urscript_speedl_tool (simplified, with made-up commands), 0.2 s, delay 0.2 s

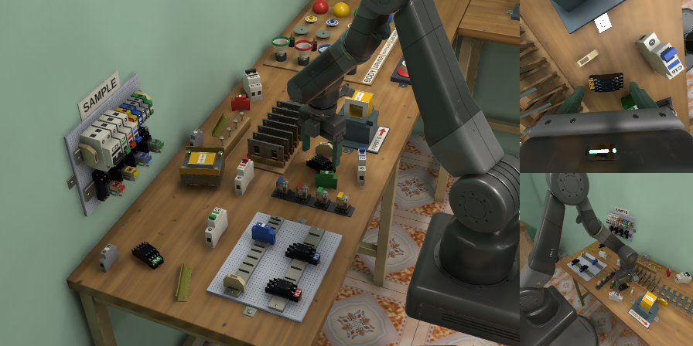R 117 1009 1317, 0 100 0, 71 0 -70, 86. Base. Camera 1058, -2 63 78, 100 3 0

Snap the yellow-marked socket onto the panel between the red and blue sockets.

speedl(in_tool([0.003, 0.001, 0.047, 0.00, 0.00, 0.00]), a=5)
rq_move(149)
set_base([0.000, 0.000, 0.00])
